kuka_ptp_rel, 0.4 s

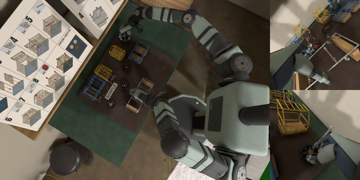R joints 91 49 42 46 2 -41 -52, 613 -417 35, -7 38 -92, 99 15 -1, 12, tips 13 22 104, 13 57 105, 5 37 62, -8 34 56. L joints 123 -11 41 109 26 25 5, 462 -79 74, 1 -13 -99, -93 35 -6, 81, tips 13 10 103, 18 -89 104, 3 -89 105, -11 -90 102. Torso joints 740. Base. Camera 464 90 1099, 3 -18 -98, -99 -16 0

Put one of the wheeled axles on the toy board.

R: PTP_REL {A1 0.03, A2 0.00, A3 -0.01, A4 0.06, A5 0.02, A6 0.04, A7 0.01}
R: GRIP(12.4)
L: PTP_REL {A1 -2.35, A2 0.27, A3 0.22, A4 -1.01, A5 0.69, A6 1.12, A7 -1.15}
